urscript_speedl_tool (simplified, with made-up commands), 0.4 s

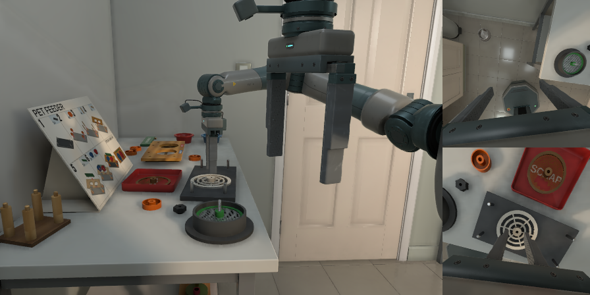R -29 300 1015, 0 100 -1, -20 1 98, 42. L 110 118 446, 0 100 0, -34 0 94, 128. Camera 366, 0 22 97, 100 -1 0

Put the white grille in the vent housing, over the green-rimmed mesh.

right: speedl(in_tool([0.001, 0.005, 0.061, 0.00, 0.00, 0.00]), a=5)
right: rq_move(171)
left: speedl(in_tool([0.000, 0.000, 0.000, 0.00, 0.00, 0.00]), a=5)
left: rq_move(0)
